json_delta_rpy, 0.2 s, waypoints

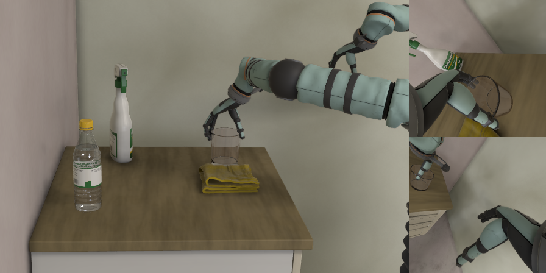R 502 11 246, 0 0 -100, 100 0 0, 81, tips 13 -10 103, 18 89 104, 3 90 105. L 651 301 85, -14 -3 -99, -82 -56 14, 80, tips 12 10 103, 17 -84 105, 3 -81 106. Camera -690 1369 627, 76 -57 -30, -59 -81 3

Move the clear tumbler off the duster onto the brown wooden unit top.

{"right": {"position": {"x": 1.8, "y": 0.1, "z": -0.8}}, "left": {"position": {"x": 1.6, "y": -0.1, "z": -0.1}, "rotation": {"roll": -0.1, "pitch": 0.4, "yaw": -0.1}, "grip": 0.97, "thumb": {"thumb_x": -0.2, "thumb_y": 1.3, "thumb_z": -0.1}, "index": {"index_x": 0.0, "index_y": -0.9, "index_z": 0.0}, "middle": {"middle_x": -0.2, "middle_y": -1.0, "middle_z": 0.1}}}
